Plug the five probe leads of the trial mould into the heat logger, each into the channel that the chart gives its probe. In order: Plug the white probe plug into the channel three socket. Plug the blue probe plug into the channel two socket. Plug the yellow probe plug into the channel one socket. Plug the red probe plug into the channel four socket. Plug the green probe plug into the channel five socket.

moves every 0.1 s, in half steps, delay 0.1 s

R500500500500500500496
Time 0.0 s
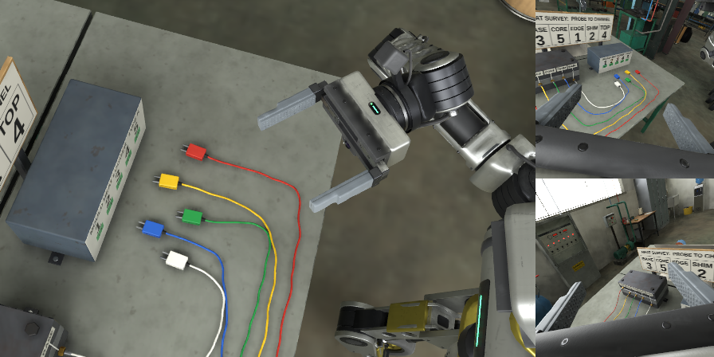C566 R520656322414513451452508587110e576703396 L541688228455533583588499548110e577740169

R496512500500504498500
R490532501502508496491
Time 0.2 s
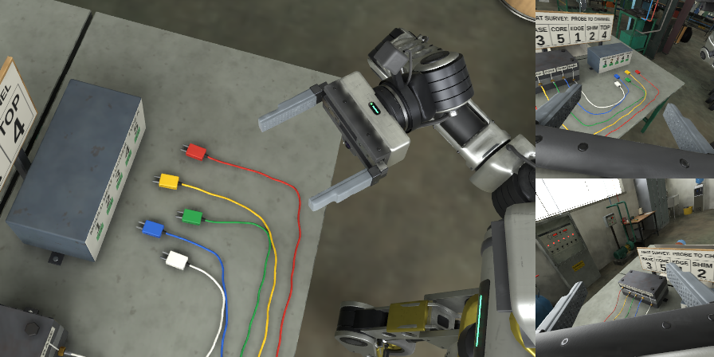C566 R520657323413513452453508588106e576703396 L541688228455533583588499548110e577740169

R482558504503514492500
R474580506503520488491
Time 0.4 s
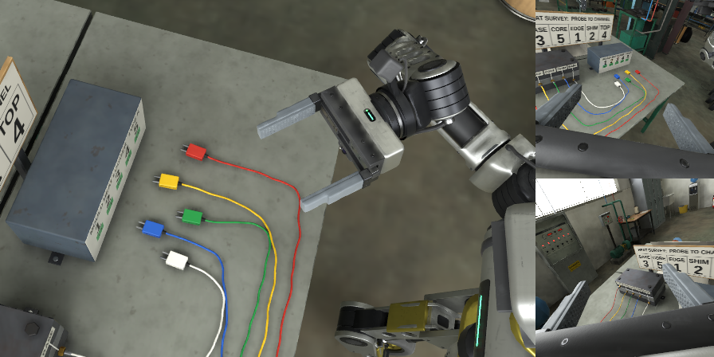C566 R518663323411516457458508590097e576705396 L541688228455533583588499548110e577740169

R468594505503524484500
R468602505505524484491
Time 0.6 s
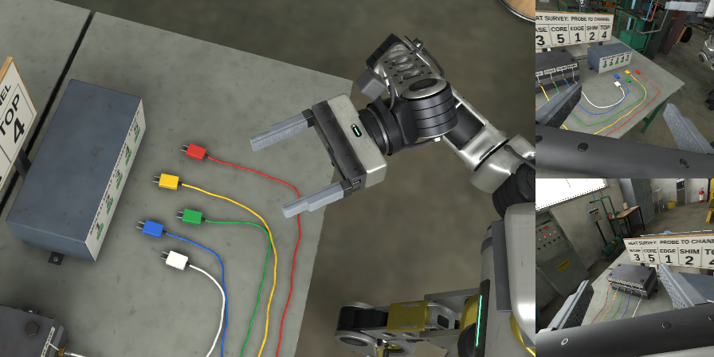C566 R514673324409522465466510594088e576708396 L541688228455533583588499548110e577740169

R468604505505524484500
R468604507505526484490
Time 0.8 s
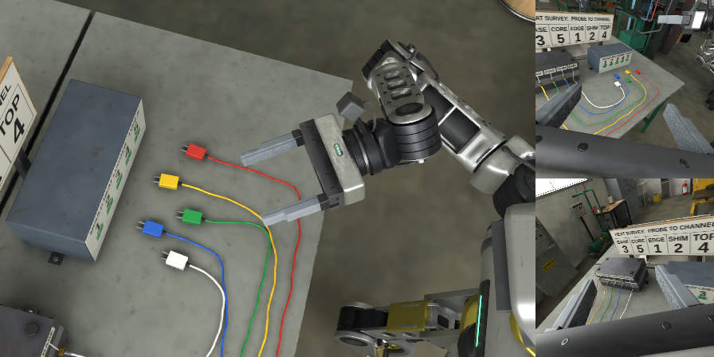C566 R510687324407529476478510597069e575712395 L541688228455533583588499548110e577740169

R468604507505526484500
R470604505505526484491
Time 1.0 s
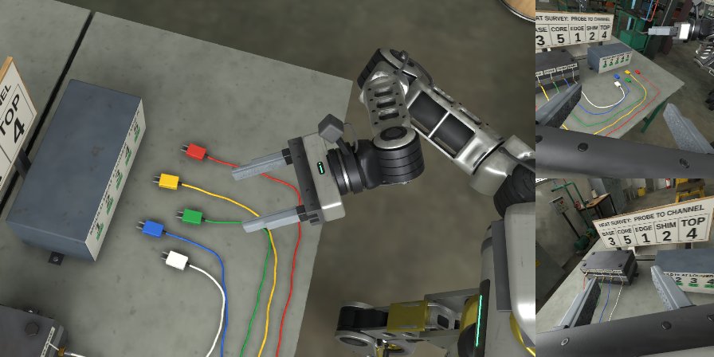C566 R507696325407534483486510599069e573716393 L541688228455533583588499548110e577740169

R470604507506526481500
R470604507506526481491
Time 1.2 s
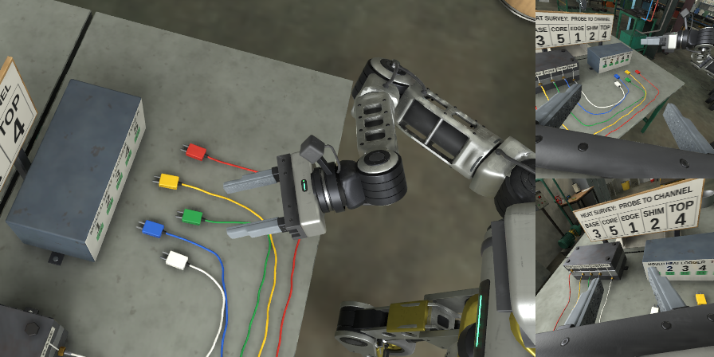C566 R504707325409540493496508600060e571719390 L541688228455533583588499548110e577740169

R470604507505526484500
R472604504505526484491e483530469
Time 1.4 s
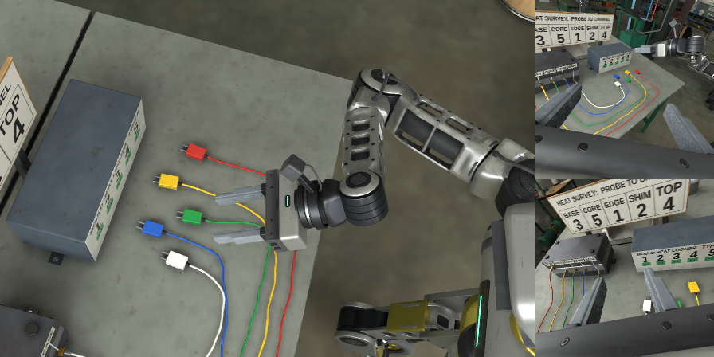C566 R501718326411546503506506600051e569723387 L541688228455533583588499548110e577740169

R474602504505526484500e484512475
R474598504505524486496e482488482
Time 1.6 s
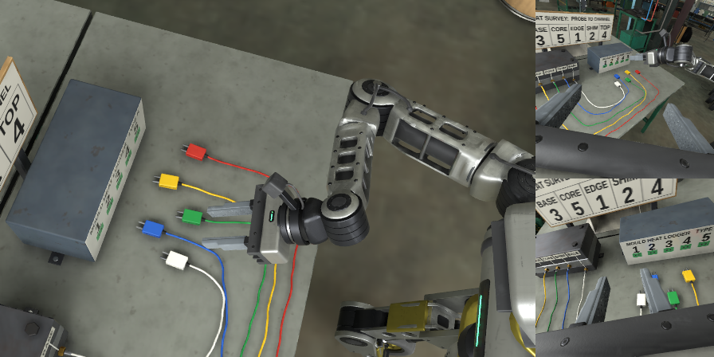C566 R497733327416552514519503598038e568725384 L541688228455533583588499548110e577740169

R478582506503520488500e483478485
R484560505503516490500e485482487
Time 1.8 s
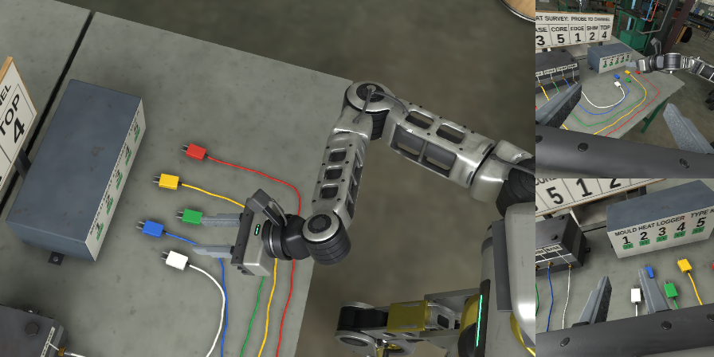C566 R495741327420556521526501597038e566723382 L541688228455533583588499548110e577740169

R492536503501510494500e489488489
hold
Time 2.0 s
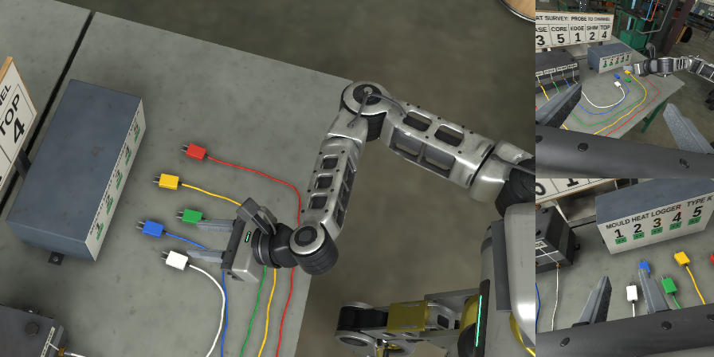C566 R494744328421557524529500596038e564722381 L541688228455533583588499548110e577740169

hold
hold
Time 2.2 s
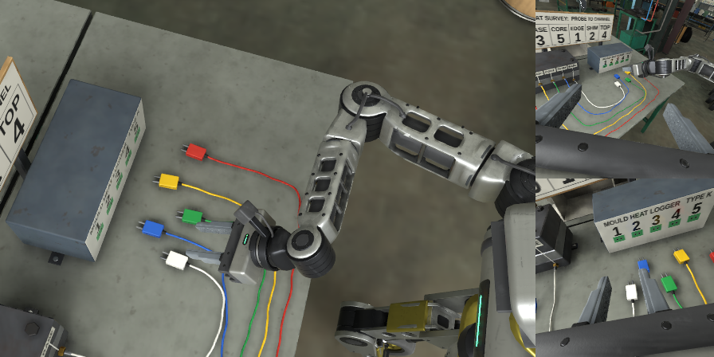C566 R494744328421557524529500596038e564721381 L541688228455533583588499548110e577740169

R498502500
R494516501500500498500
R490536501500502496500
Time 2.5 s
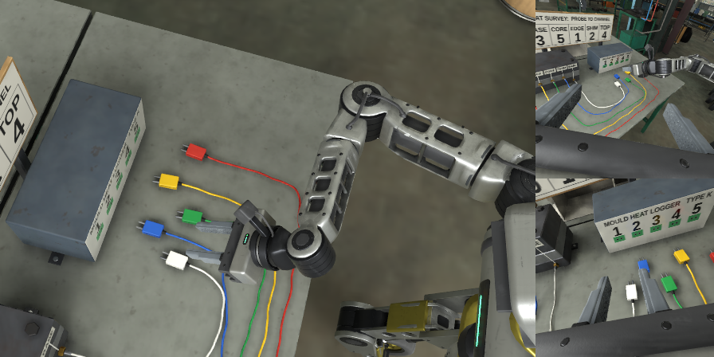C566 R494745328421557524529500596038e564722381 L541688228455533583588499548110e577740169

R482558502497502494500
R476574502497502492500
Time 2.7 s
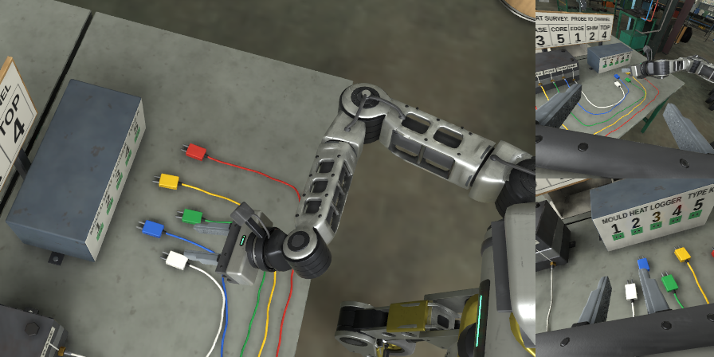C566 R493749328422558524530500596038e564725380 L541688228455533583588499548110e577740169

R472586504497504490500
R472590503497504490500e497518484
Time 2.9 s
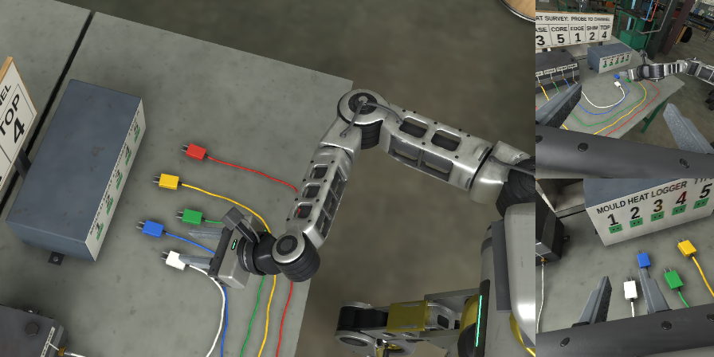C566 R490758328425561524531500595038e564728378 L541688228455533583588499548110e577740169

R476582502497502492500e493504485
R482568504498502496500e495508486
